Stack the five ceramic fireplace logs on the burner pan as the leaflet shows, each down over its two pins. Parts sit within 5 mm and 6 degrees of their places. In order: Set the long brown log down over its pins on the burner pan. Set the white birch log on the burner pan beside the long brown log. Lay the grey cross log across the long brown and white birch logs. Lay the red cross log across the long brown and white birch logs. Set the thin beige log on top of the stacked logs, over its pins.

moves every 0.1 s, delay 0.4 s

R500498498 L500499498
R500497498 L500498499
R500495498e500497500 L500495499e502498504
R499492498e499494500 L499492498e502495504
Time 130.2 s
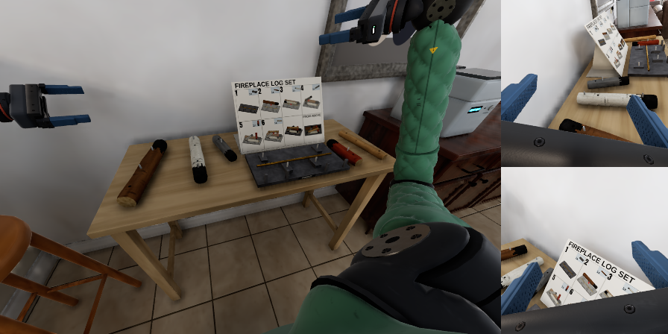C540 R554503402422518560551463578110e639610352 L384545373579514560551540424110e326600231 E469539

R499488498e499491500 L499489498e502492503
R500485498e499488500 L500486498e502489503
R500482498e500485500 L500482499e502485504
R500479499e500481500 L500479499e501482504
R500476498e501478500 L500477498e501480504
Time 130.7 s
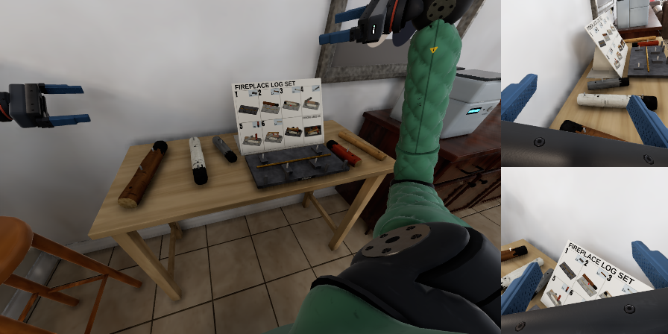C540 R554503402422518560551463578110e639610352 L384545372579515560551540424110e326601231 E469539

R500474498e502475501 L499474498e501479505
R499474498e502476501 L499474498e502480505
R499477499e500479500 L500477499e502481505
R500477499e500479500 L500477499e502480504
R500478498e500480500 L500478498e502481504
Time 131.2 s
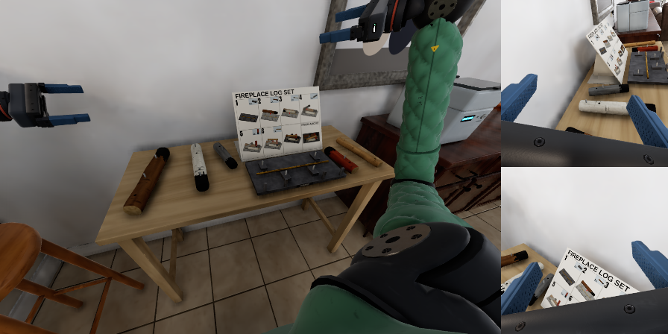C540 R554502402422518560551463578110e639610352 L384544372579515560551540423110e326601231 E469539

R500479498e499482500 L500480498e502483503
R499479498e499481500 L499479498e502482504
R499478498e500480500 L499478498e502481504
R500478498e499480500 L500478498e502481504
R500477498e499480500 L500478499e502480504
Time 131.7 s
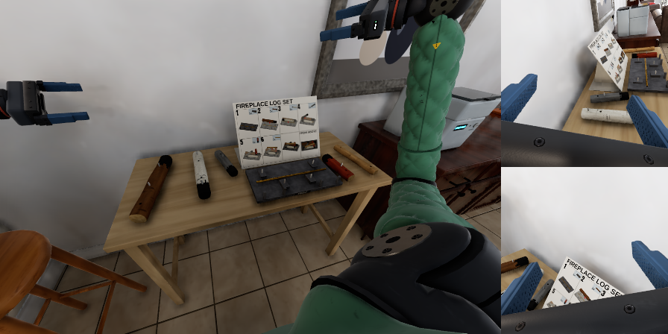C540 R554502402422518560551463578110e640609352 L384543372579515560551540423110e326600232 E469539

R500476498e500478500 L500476499e502479504
R500476498e500478500 L499476498e502479505
R499477498e500479500 L499477498e502480504
R499476498e500478500 L499476498e502480504
R500477498e499479500 L500477498e502480504
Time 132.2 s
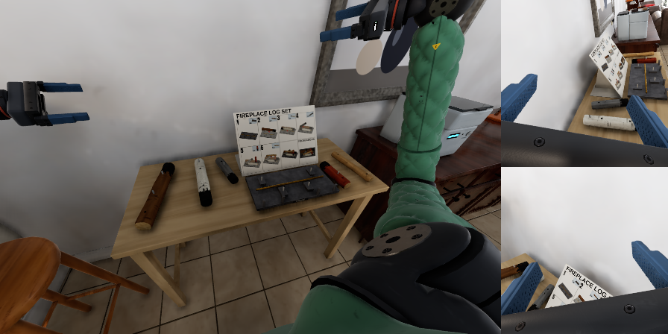C540 R554502402422518560551463578110e640609352 L384544372579515560551540424110e326601232 E469539

R500476498e500479500 L500477498e502480505
R499477498e500479500 L500478499e502480505
R499476498e500478501 L500476499e502479505
R500477498e500479500 L500477498e502480504
R500478498e499480500 L499478498e502481504
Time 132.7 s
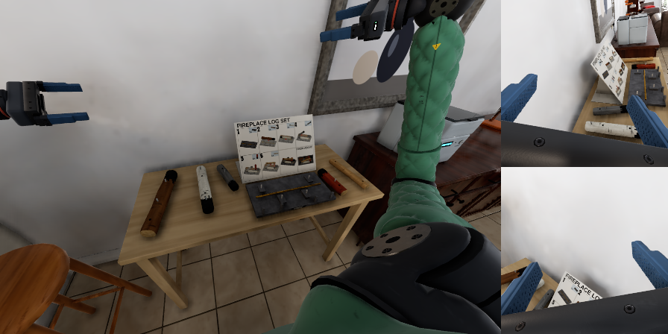C540 R554502401422518560551463578110e640609352 L384544372579515560551540424110e326601231 E469539

R500477498e500479500 L499478498e502481505
R500476498e500478500 L499477498e502480505
R500477497e499479500 L500477498e502480505
R499477497e499479500 L500477498e502480505
R499475498e500477500 L500476498e502479505
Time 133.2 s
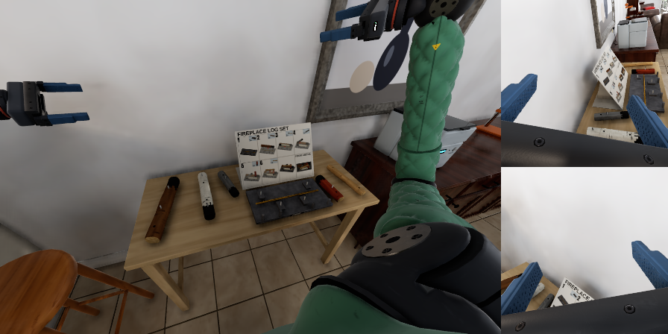C540 R554502401422518560551463578110e640609352 L384544372579515560551540424110e326600231 E469539

R500476498e500478500 L500477498e502480505
R500477498e500479500 L499477498e502480505
R499478498e499480500 L499478498e502480505
R499477498e499479500 L499477498e502480505
R500474498e500476501 L500475498e502478506
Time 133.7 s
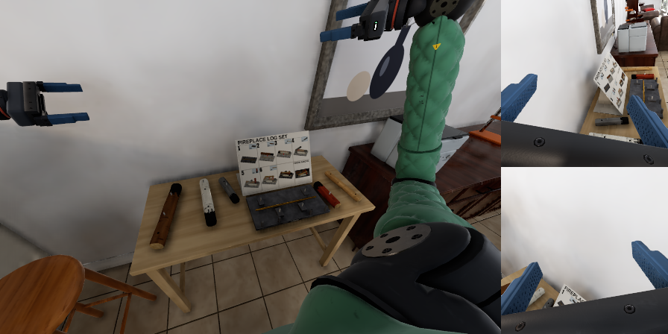C540 R554502401422518560551463578110e640609352 L384544372579515560551540424110e326601231 E469539

R500477497e500479500 L500478498e502480505
R500477497e500479500 L500477498e502480505
R500477498e500479500 L500478498e502481505
R499476498e500478501 L499477498e502480506
R499477498e499479500 L499478498e502481506
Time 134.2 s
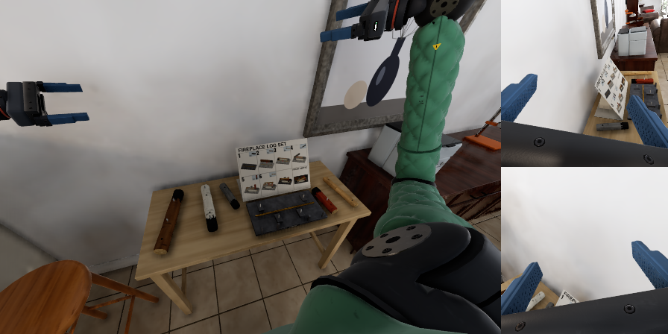C540 R554502401422518560551463578110e640609352 L384544372579515560551540423110e326601231 E469539

R500480498e498482500 L499480498e502482505
R500482498e498484499 L500482498e502483505
R499485497e498487499 L500484498e503485504
R499487497e498490499 L500488498e503489505
R500490498 L499491498e502493505
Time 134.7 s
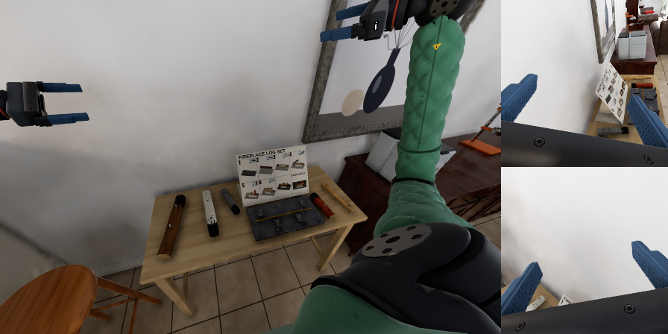C540 R554502401422518560551463578110e640609352 L384544372579515560551540423110e326601231 E469539

R500493498 L499494498
hold
hold
L500498498
hold
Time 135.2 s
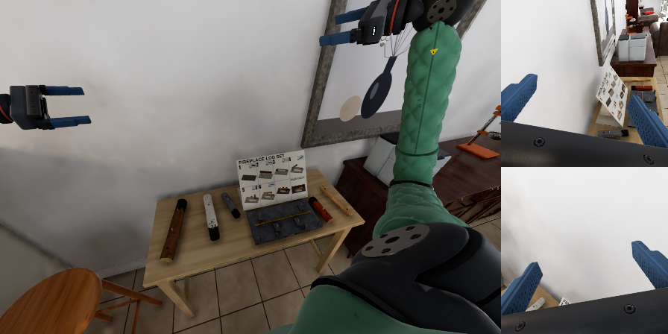C540 R554504401422518560551463578110e639611351 L384546372579515560551540424110e326600230 E469539

hold
B500499497
B500495487
B500491472
B499486459
B499482446
B499479437
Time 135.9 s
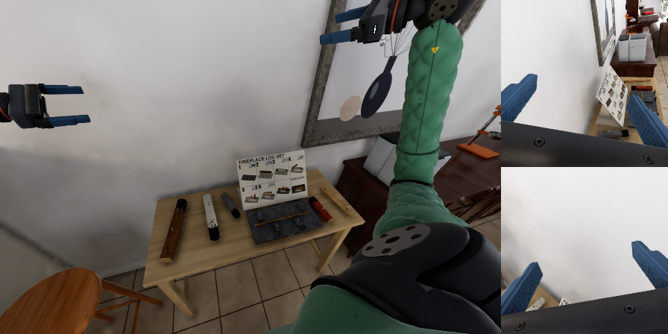C540 R554503401422518560551463578110e639610352 L384545372579514560551540424110e326600230 E469539

B499476430
B498474426
B498475426
B499477431
B499479437
